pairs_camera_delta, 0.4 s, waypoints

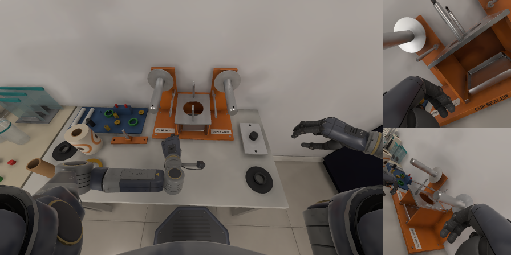R 361 40 474, -35 26 90, -66 -75 -4, 30, tips 14 25 124, 23 70 125, 6 69 126, -10 40 66, -22 39 60. L -74 82 691, -5 10 99, 17 98 -9, 23, tips 15 -27 125, 23 -66 126, 7 -65 125, -10 -40 66, -21 -39 59. Base. Head 0 54. Camera 670, 0 -58 -81

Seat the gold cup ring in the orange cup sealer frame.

R: position x=+0 y=+0 z=+0 rotation rx=+0.0 ry=+0.1 rz=+0.0 grip=-1 thumb thumb_x=+0 thumb_y=+0 thumb_z=+0 index index_x=+0 index_y=+0 index_z=+0 middle middle_x=+0 middle_y=+1 middle_z=+0 ring ring_x=+0 ring_y=+0 ring_z=+0 little little_x=+0 little_y=+0 little_z=+0 | L: position x=-141 y=+11 z=-44 rotation rx=-4.4 ry=-9.6 rz=-20.1 grip=-1 thumb thumb_x=+0 thumb_y=+0 thumb_z=+0 index index_x=+0 index_y=+0 index_z=-1 middle middle_x=+0 middle_y=+1 middle_z=+0 ring ring_x=+0 ring_y=+0 ring_z=-1 little little_x=+0 little_y=+0 little_z=+0 | base forward=+0 left=+0 turn_left=+0.0
